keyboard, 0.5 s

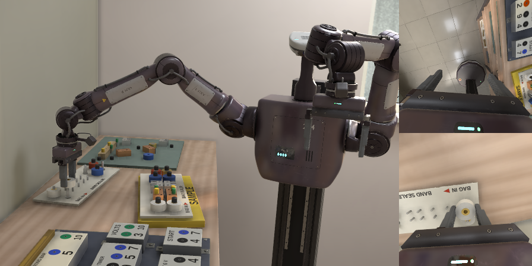R -406 489 1370, 0 100 0, -20 0 -98, 44. L 322 242 986, 0 100 0, -93 0 37, 110. Base. Camera 560, 1 22 98, 100 -5 0

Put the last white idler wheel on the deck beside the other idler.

R> a1 f6 x9
